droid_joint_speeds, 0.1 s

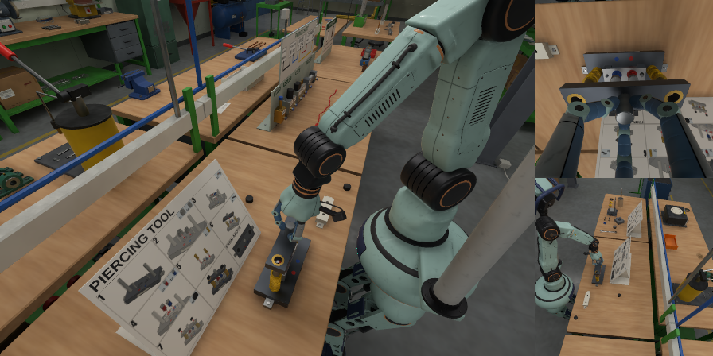R joints -38 2 131 -14 38 -8, 291 202 187, 12 -1 -99, 55 83 6, 18, tips 0 -15 146, 15 9 146, -15 10 146. Torso joints 302. Base. Camera 219 599 704, 25 -71 -66, -93 -37 4

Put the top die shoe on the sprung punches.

[0.02, 0.01, 0.02, -0.01, -0.04, -0.01, 0.81, 0.000, 0.000, 0.000, 0.000, 0.000, 0.000, 0.000, 0.000, 0.000, 0.000, 0.000, 0.000, 0.00]
